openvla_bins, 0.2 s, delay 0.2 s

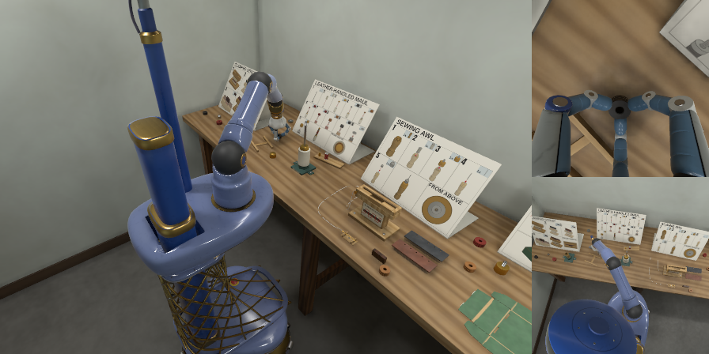R 70 -217 1704, 9 62 78, 70 52 -49, 24, tips 0 -21 132, 17 10 132, -16 10 132. Base. Camera 1659, -3 -80 -60

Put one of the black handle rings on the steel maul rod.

127 103 110 128 128 128 17 128 128 128 128 128 128 128 128 128 128 128 128
